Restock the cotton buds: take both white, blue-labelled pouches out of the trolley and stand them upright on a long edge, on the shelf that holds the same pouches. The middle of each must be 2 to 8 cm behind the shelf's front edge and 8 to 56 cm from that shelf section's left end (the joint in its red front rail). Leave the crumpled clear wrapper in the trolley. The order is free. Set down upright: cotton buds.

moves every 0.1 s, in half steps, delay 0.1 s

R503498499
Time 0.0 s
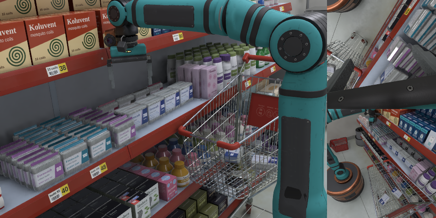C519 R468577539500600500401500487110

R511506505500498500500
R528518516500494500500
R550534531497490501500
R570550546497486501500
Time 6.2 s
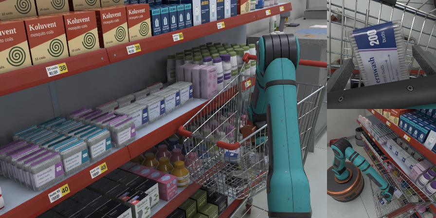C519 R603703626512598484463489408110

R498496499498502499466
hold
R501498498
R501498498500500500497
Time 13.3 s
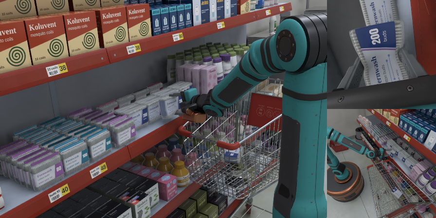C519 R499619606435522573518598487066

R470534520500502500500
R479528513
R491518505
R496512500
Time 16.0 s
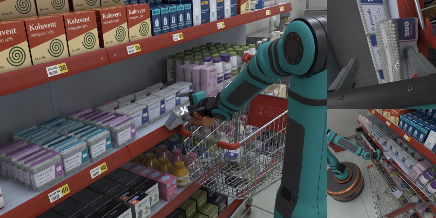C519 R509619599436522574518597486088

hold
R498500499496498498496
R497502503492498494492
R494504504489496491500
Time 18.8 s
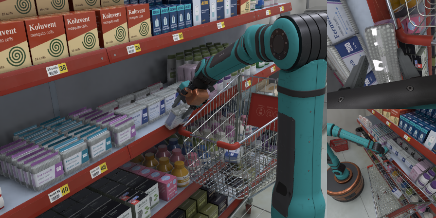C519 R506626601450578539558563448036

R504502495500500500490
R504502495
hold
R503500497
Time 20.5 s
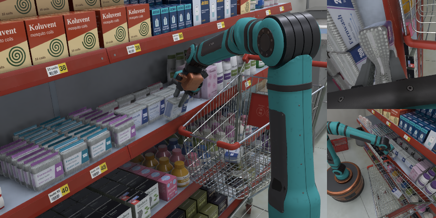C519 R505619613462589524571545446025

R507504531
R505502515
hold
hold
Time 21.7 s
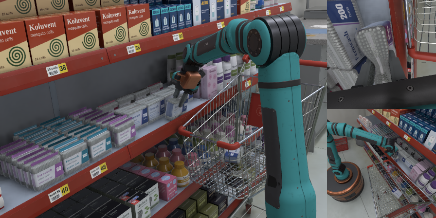C519 R505623619465591521574540446032

R495496502500500500514
R491492505
R489492506500500500511
R489492506
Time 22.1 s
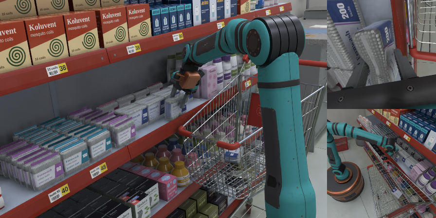C519 R504623619465592521574540446057

R491492507
R494492504
hold
hold
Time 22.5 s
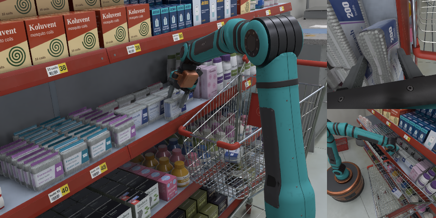C519 R503622621465592520574540446057

hold
hold
R501484498
R503470497
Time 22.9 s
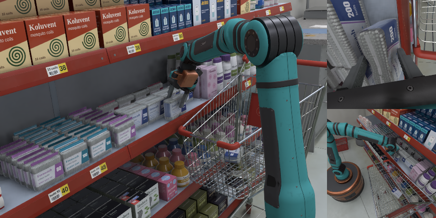C519 R503622621465592521574540446057

R509450493
R523442492504498502500
R560450492514498503500
R597466497526496506517
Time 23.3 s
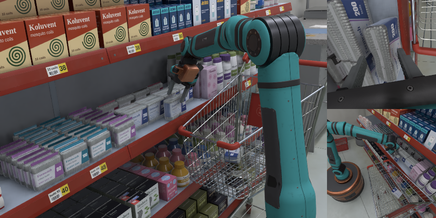C519 R506614620465591522574541447057

R625492502534496506500
R635516504540496503524
R628548510539498499500
R618572512539500495516
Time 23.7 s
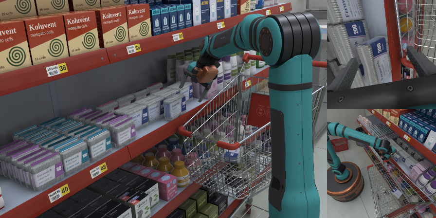C519 R525615621461584538574553458091

R605594518535500493500
R594606519534500490500
R582616521531502489500
R575622522529504486500
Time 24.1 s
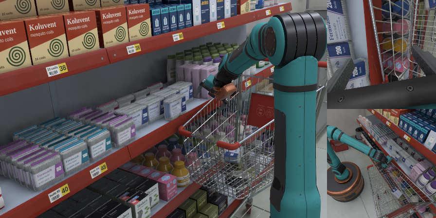C519 R541630624464577553576557469108

R567626526528504485500
R561628530525506482500
R552624530519506480500
R546618530515508478500
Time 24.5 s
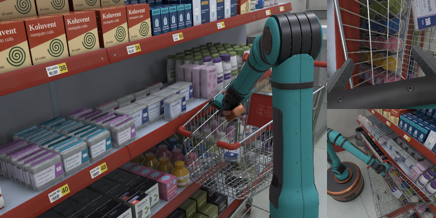C519 R550650629471571564580555475108

R542608530511508479500
R537598531509510478500
R535590530505510478500
R532582528501510477500
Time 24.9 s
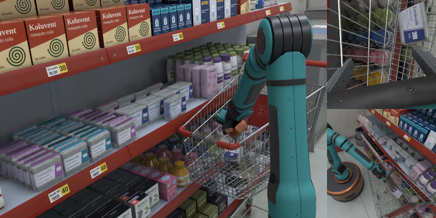C519 R556666634482570569585547475108

R531576530497508477500
R530568532495508476500
R529564534492508477500
R526554530489506480500
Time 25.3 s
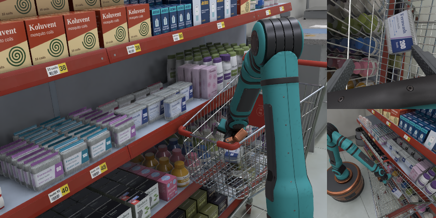C519 R561678639494573568589535470108

R521542528487504484500
R518534525486502486500
R521532524484502487500
R526536532477502486500
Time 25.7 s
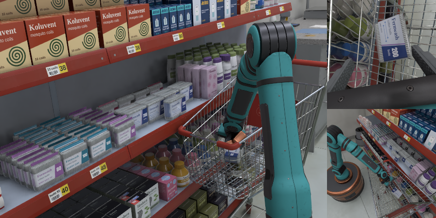C519 R565685643502577563591525466108

R530540543473500487500
R530538547470498488500
R526532543472498490500
R518518529481498494500
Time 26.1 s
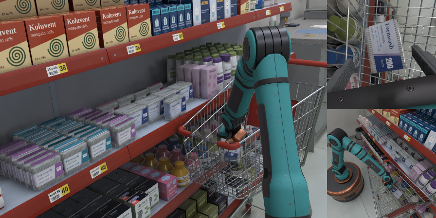C519 R570691650508586551592514463108

R509508515
hold
hold
hold
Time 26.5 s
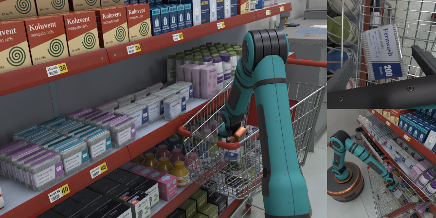C519 R571692652509588547592511463108

R501526507
R503550514498500499500
R504562517
R505550515
R504530506
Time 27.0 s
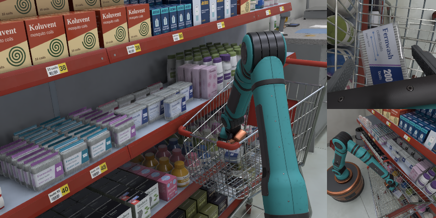C519 R571700655509588546592510463108

R502512501
hold
R498498499500502500460
hold
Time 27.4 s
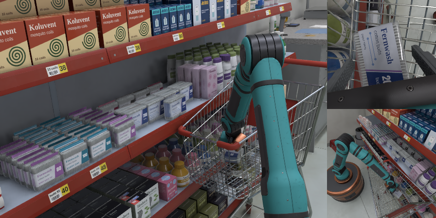C519 R571702655509588546592510463108

hold
hold
R501498498
hold
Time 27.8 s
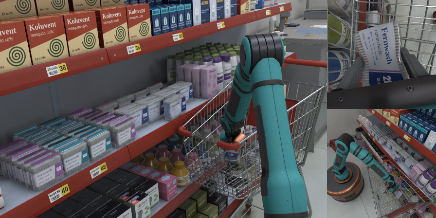C519 R571702655509588546592510462068

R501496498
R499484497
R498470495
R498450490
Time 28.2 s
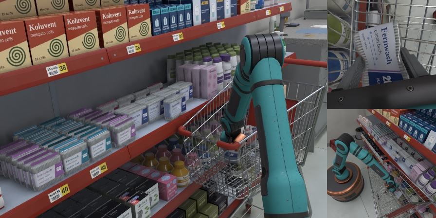C519 R571702655509588546592510462068

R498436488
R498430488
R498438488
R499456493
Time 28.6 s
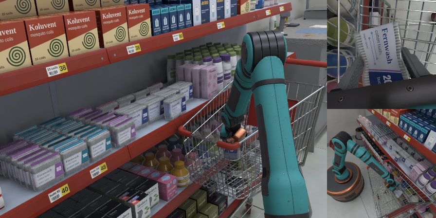C519 R571693653509588546592510462073

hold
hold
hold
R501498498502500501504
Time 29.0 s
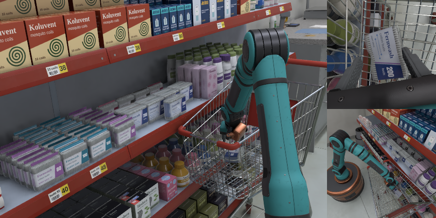C519 R571689653509588546592510462074

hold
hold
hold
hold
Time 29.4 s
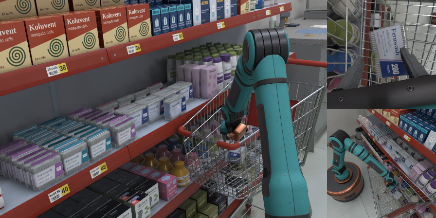C519 R571689653509588547592511462068

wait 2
R509506495500502500540
R516514492
R522518489500504500500
R519516491
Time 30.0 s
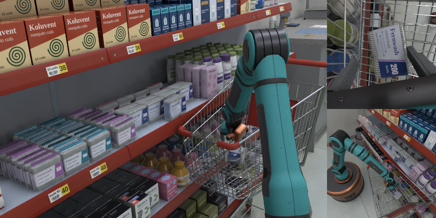C519 R572690652509588547592511461108

R513510495
hold
hold
hold
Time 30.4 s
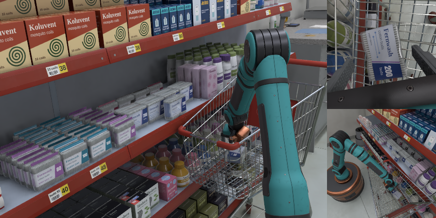C519 R575693652510588547591511461108

hold
R500524504501502498500
R502548512
R503562514
R504552512
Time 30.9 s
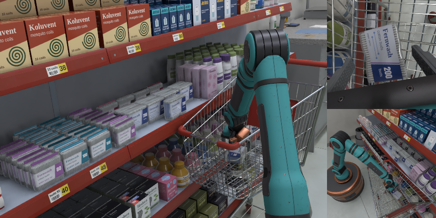C519 R575697653511588546591510460108

R501530507
hold
R500502500
R501498498500500500460
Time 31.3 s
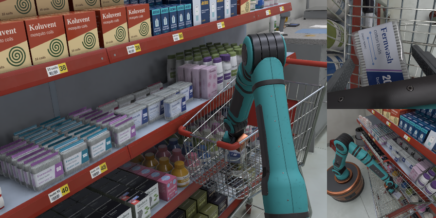C519 R575702654511588547591510460108

R501498498500500500460
R501498498500500500460
hold
R498498499500500500497
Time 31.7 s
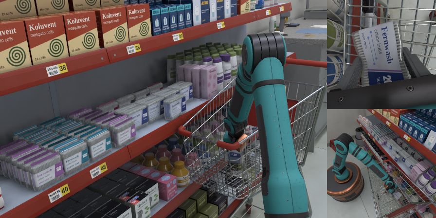C519 R575703654511588547591510460066

hold
R498494499
R499484497
R500468496
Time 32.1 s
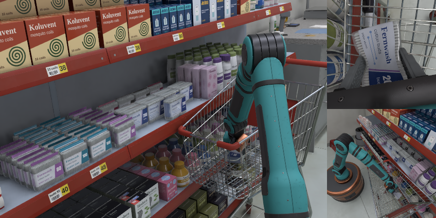C519 R575702654511588546591510460063

R499450491
R498434488
R496432488
R496438490
